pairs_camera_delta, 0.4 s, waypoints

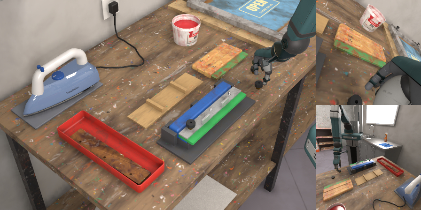R 345 -96 1440, 1 75 67, -32 -63 71, 26, tips 15 19 125, 16 75 126, 6 44 74. Base. Camera 955, -1 -74 -67

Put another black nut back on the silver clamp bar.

position x=+1 y=+6 z=+6 rotation rx=+0.2 ry=+0.0 rz=+0.0 grip=-1 thumb thumb_x=+0 thumb_y=+1 thumb_z=+0 middle middle_x=+0 middle_y=+0 middle_z=-1 | base forward=+0 left=+0 turn_left=+0.0
